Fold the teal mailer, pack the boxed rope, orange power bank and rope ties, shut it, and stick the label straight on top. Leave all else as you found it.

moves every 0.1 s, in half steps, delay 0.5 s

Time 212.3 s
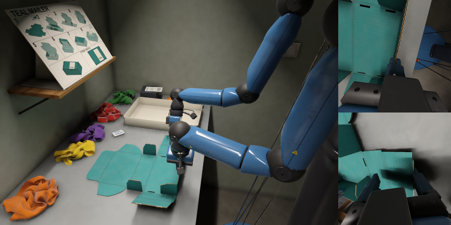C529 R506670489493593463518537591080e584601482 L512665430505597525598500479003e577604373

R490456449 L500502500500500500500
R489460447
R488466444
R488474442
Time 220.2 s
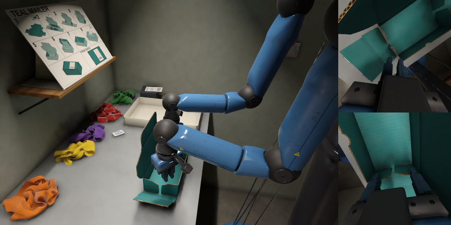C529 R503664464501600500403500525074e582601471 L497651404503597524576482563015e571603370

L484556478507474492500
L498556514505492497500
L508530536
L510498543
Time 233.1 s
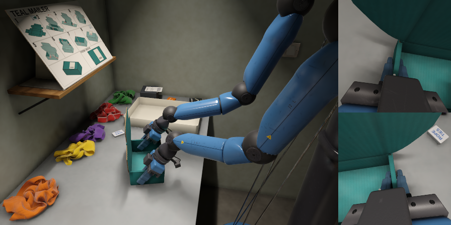C529 R465673481437578501489489599016e576599475 L471676428440579492488501599013e563599385

hold
hold
L495498509
hold
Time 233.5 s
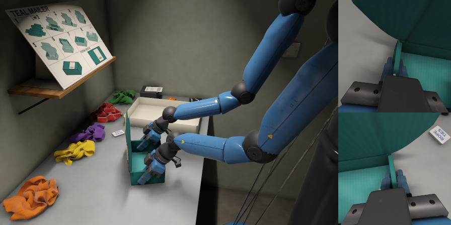C529 R465674481436577500487490599017e575599475 L471675428440580492488501599013e563599386

hold
hold
hold
hold
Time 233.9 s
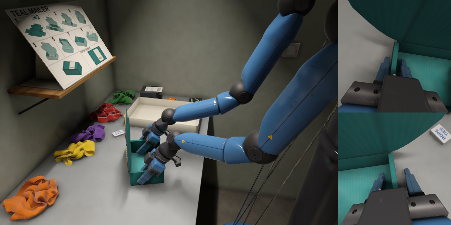C529 R464676481438578503488487598050e573598475 L471674429438578493490500599042e564600385

hold
hold
L491504502
L489506501
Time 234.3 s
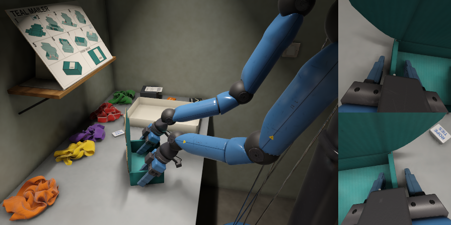C529 R464676481438578504488486598050e573598475 L471674429437578494491500600050e564600385

hold
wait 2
R495478496484502499500 L497464497502496494500
R496434493471500493500 L499426496501494490500
R505398497480498492500 L509410497502496488500
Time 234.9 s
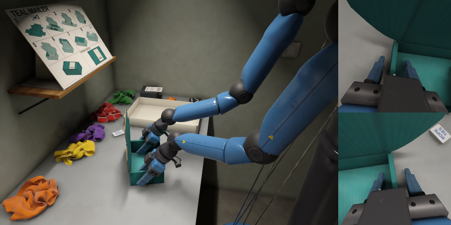C529 R464676481438578504488486598050e573598475 L471675429437578494491500600050e564600385

R532398505496496486503 L523408492502500486500
R563426525504492487500 L523414471500510492500
R589462546507488485506 L518424449499520498500
R596484554508484486500 L513432437499526502500
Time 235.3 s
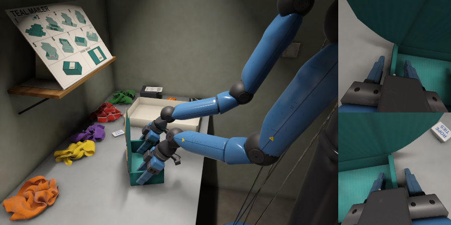C529 R464670480441581495488497599050e575599476 L470667428440580493488500599050e566601383

R597492559510482486503 L508434433501528504500
R597496560510482486500 L508436433499526504500
R597496560508482486504 L508442438499524502500
R601494560508482486500 L505464462499516502500
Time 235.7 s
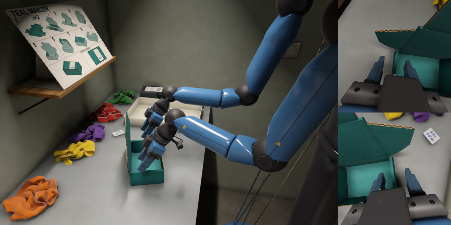C529 R476654485450586493482498598056e584602476 L474648422445584498496500600050e571602377

R601494560510480486503 L502488488
R601494560511480484500
R600494562509482484503
R599496561508482486500
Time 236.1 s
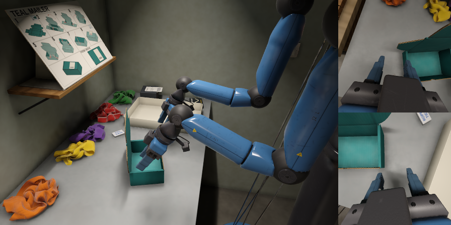C529 R497653498460591493469494595063e596604476 L476634408444582509516500599050e580604370

R599494559510482486503
R602492558511482484500
R601492560511482484503
R600494562511482484500
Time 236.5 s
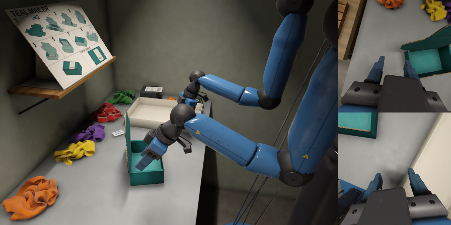C529 R519651511470595495455491589069e605604473 L477632407444582510519500598050e581604369

R600494562509482484503
R601492560508482486500
R601492560510482486504
R599492559511482484500
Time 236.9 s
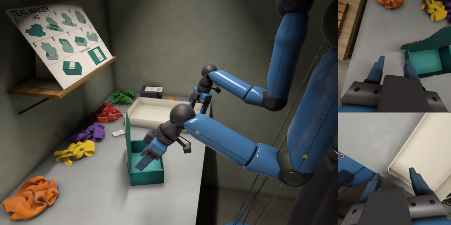C529 R540650525480598499443489581075e609604470 L477633406444582510518500598050e580604369

R601492560509482484503
R600492562509482484500
R599492561510482486503
R599490561510482486500
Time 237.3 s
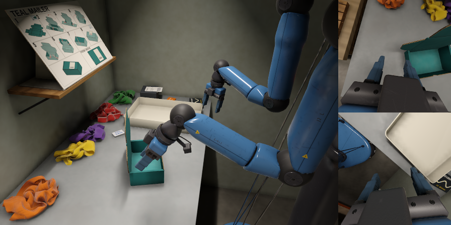C529 R562649538489599504432490572082e608604468 L476633407444582510518500598050e580604369

R600490562509482484503
R600490562509482484500
R600490562510482486503
R599490561510482486500
